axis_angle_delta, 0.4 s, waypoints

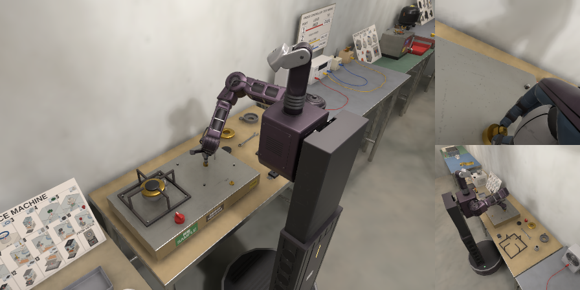R 425 46 114, 0 0 -100, 82 -58 0, 3, tips 13 29 104, 13 52 106, 5 38 53, -8 36 47, -18 34 43. Base. Camera -375 757 1030, 56 -56 -61, -70 -71 0

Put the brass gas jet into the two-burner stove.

position: 0.1 -0.1 -0.2; rotation: 0.00 0.00 1.00 48.6; gripper: 0.9; thumb: 0.0 -0.4 0.0; index: 0.0 0.3 0.0; middle: 0.0 -0.1 0.1; ring: 0.0 0.0 0.0; little: 0.0 0.0 0.1
base: 0.0 0.0 0.0
